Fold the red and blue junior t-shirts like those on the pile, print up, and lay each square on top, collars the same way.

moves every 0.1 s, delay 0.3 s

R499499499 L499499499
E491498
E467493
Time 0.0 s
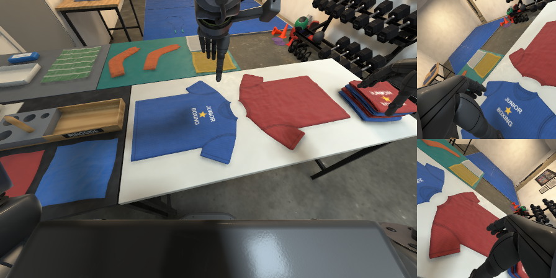C557 R600559318499600500499500600081t513490603i518589604m503590605r489590602l476588586e620521222 L504551337500600500501500400081t513510603i518411604m503410605r489410602l476412586e434494285 E500557

E433485
E399477
E376472
E367470
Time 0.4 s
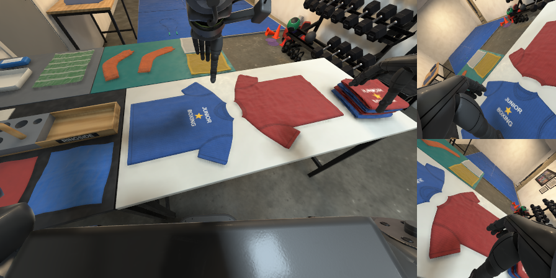C556 R591560328499600500489500599081t513490603i518589604m503590605r489590602l476588586e620521234 L493551337500600500511500401081t513510603i518411604m503410605r489410602l476412586e429494278 E494555

E376472
E400478
E436486
hold
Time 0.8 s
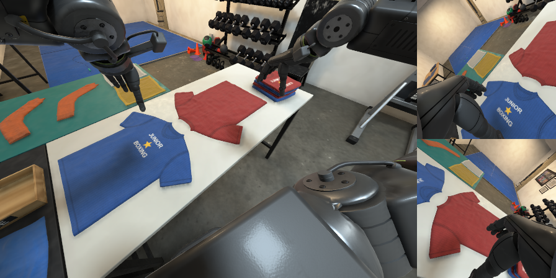C549 R531562359500600500441500581081t513490603i518589604m503590605r489590602l476588586e603523293 L441554318500600500559500419081t513510603i518411604m503410605r489410602l476412586e415496235 E464549

L500500498
hold
hold
hold
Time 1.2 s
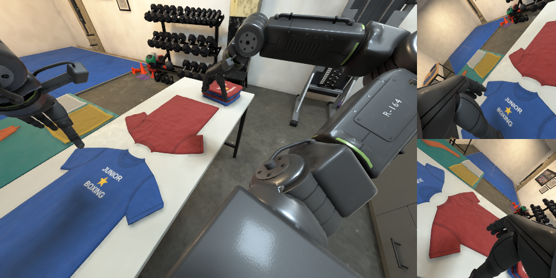C546 R502563363500600500425500566081t513490603i518589604m503590605r489590602l476588586e586524313 L424555303500600500575500434081t513510603i518411604m503410605r489410602l476412586e416497217 E452546

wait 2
R500495498e500496500 L500495498e500497501
R500488498e500489500 L500488498e500490501
R500479498e500481501 L500479498e500481501
R500471498e500475501 L500471498e501474500
R500466498e499473501 L500466498e501472500
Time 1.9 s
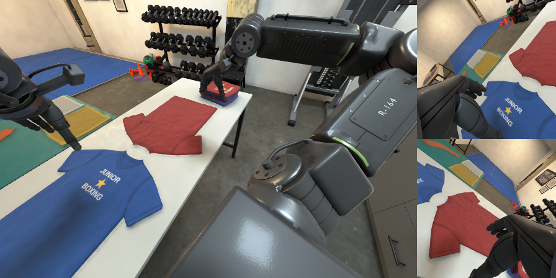C546 R501563362500600500425500566081t513490603i518589604m503590605r489590602l476588586e586524314 L423555303500600500575500434081t513510603i518411604m503410605r489410602l476412586e416497216 E451546

R500467499e499473501 L500468499e501473500
R500471499e500474501 L500471499e500474501
R500473499e500474501 L500473499e500474501
R500474498e500474501 L500474498e500474501
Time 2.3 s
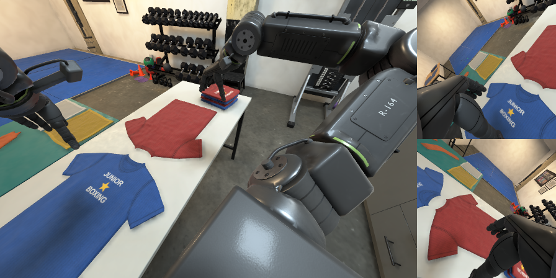C546 R501561362500600500425500566081t513490603i518589604m503590605r489590602l476588586e586524314 L423553303500600500575500434081t513510603i518411604m503410605r489410602l476412586e416497216 E451546

R500474498e500474500 L500474498e500474501
R501475498e500474500 L500475498e500474501
R500479498e500474500 L500479498e499475502
R500486498e500482501 L500487498e499482502
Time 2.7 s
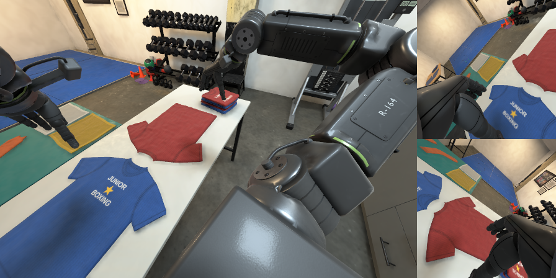C546 R501561362500600500425500566081t513490603i518589604m503590605r489590602l476588586e586524314 L423553303500600500575500434081t513510603i518411604m503410605r489410602l476412586e416497216 E451546

hold
hold
hold
hold
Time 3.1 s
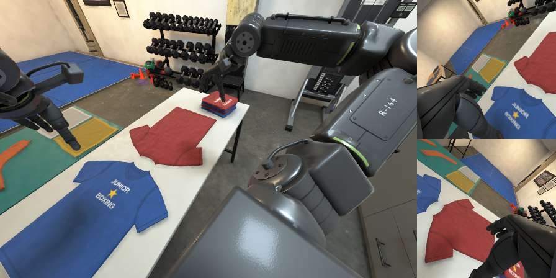C546 R501563362500600500425500566081t513490603i518589604m503590605r489590602l476588586e586524314 L423555303500600500575500434081t513510603i518411604m503410605r489410602l476412586e416497216 E451546

E507501
E528506
E560513
E594521
E620527
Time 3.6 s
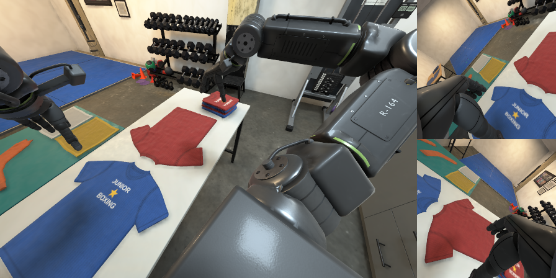C546 R505563362500600500427500568081t513490603i518589604m503590605r489590602l476588586e588524311 L425555305500600500574500432081t513510603i518411604m503410605r489410602l476412586e416497218 E453546

E632530
E627529
E606524
E571516
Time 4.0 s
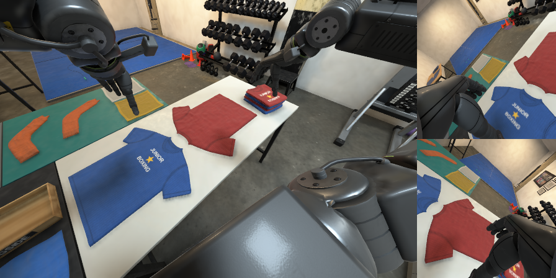C552 R560561348499600500462500592081t513490603i518589604m503590605r489590602l476588586e615522267 L464553330500600500538500408081t513510603i518411604m503410605r489410602l476412586e419495255 E478552

hold
hold
hold
hold
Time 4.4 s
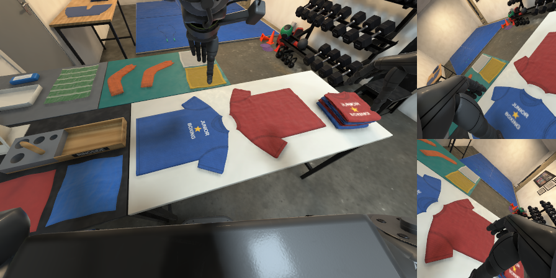C557 R599559319499600500498500600081t513490603i518589604m503590605r489590602l476588586e620521224 L502551337500600500503500400081t513510603i518411604m503410605r489410602l476412586e433494284 E499557

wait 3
B500498500
B501494501
B502488502
B503483504
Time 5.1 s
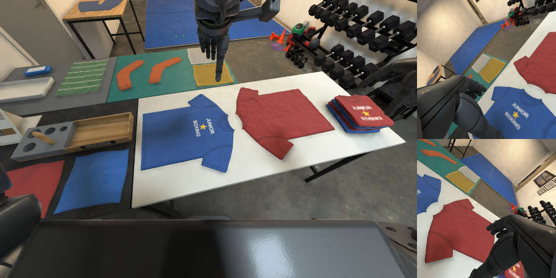C557 R600559318499600500499500600081t513490603i518589604m503590605r489590602l476588586e620521222 L504551337500600500501500400081t513510603i518411604m503410605r489410602l476412586e434494285 E500557

B504477505
B505472506
B506466506
B507461507
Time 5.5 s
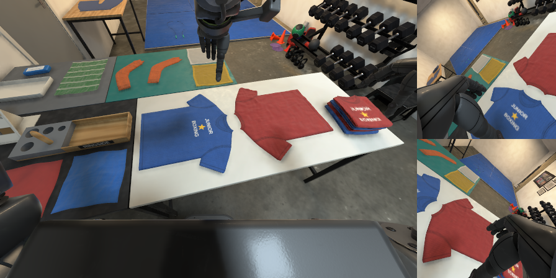C557 R600559318500600500499500600081t513490603i518589604m503590605r489590602l476588586e622521223 L504551337500600500501500400081t513510603i518411604m503410605r489410602l476412586e436494285 E500557

B508457509
R501500499 B508453510
B509449510
B510445510
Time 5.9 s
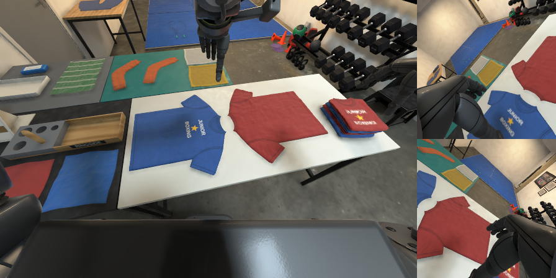C557 R600559318500600500499500600081t513490603i518589604m503590605r489590602l476588586e623521223 L504551337500600500501500400081t513510603i518411604m503410605r489410602l476412586e437494285 E500557

B510442511
B510440512
B511437513
B512436513
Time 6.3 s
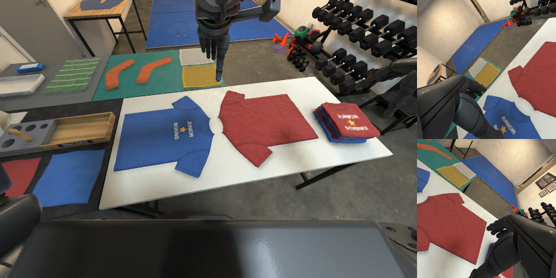C557 R600559318500600500499500600081t513490603i518589604m503590605r489590602l476588586e623521223 L504551337500600500501500400081t513510603i518411604m503410605r489410602l476412586e437494285 E500557

B512434513
B512434513
B512433513
B512434513
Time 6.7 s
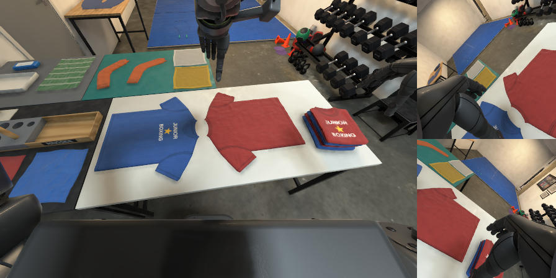C557 R600559318499600500499500600081t513490603i518589604m503590605r489590602l476588586e623521223 L504551337500600500501500400081t513510603i518411604m503410605r489410602l476412586e437494285 E500557

B512434513
B512435513
B511437513
B511440512
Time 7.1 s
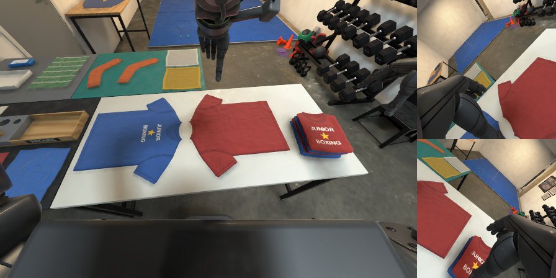C557 R600559318499600500499500600081t513490603i518589604m503590605r489590602l476588586e623521223 L504551337500600500501500400081t513510603i518411604m503410605r489410602l476412586e437494285 E500557

B510443511
B510445511
B509449510
B508453509
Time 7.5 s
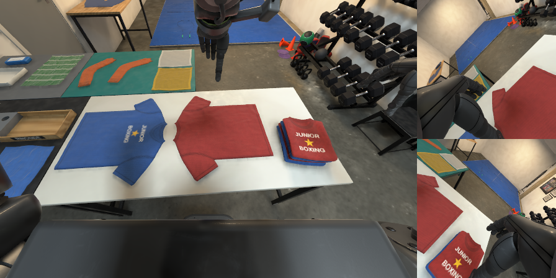C557 R600559318499600500499500600081t513490603i518589604m503590605r489590602l476588586e622521223 L504551337500600500501500400081t513510603i518411604m503410605r489410602l476412586e436494285 E500557

B507457508
B507461508
B506466507
B505472506
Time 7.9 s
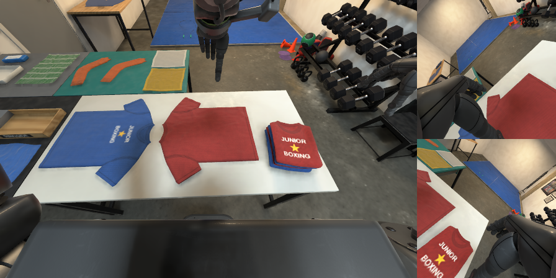C557 R600559318499600500499500600081t513490603i518589604m503590605r489590602l476588586e621521223 L504551337500600500501500400081t513510603i518411604m503410605r489410602l476412586e435494285 E500557

B504477505
B503482503
B502488502
B501494501
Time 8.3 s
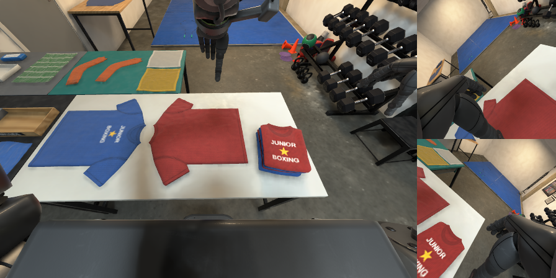C557 R600559318499600500499500600081t513490603i518589604m503590605r489590602l476588586e620521222 L503551337500600500501500400081t513510603i518411604m503410605r489410602l476412586e434494285 E500557

hold
hold
hold
hold
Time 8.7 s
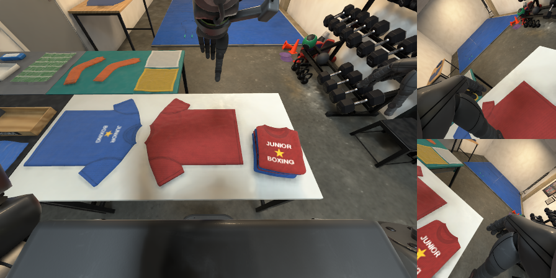C557 R600559318499600500499500600081t513490603i518589604m503590605r489590602l476588586e619521222 L503551337500600500501500400081t513510603i518411604m503410605r489410602l476412586e433494285 E500557

hold
hold
R499503499
R498510498499502502500e504509502
